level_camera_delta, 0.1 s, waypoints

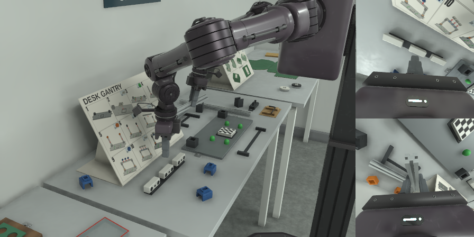R 72 518 1408, -20 97 -13, 31 -7 -95, 19. L -29 526 969, 1 100 0, 13 0 99, 0. Base. Camera 1399, 1 39 92, 100 -2 0

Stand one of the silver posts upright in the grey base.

R504481452498561467481 L500500500500501500500 B500500500
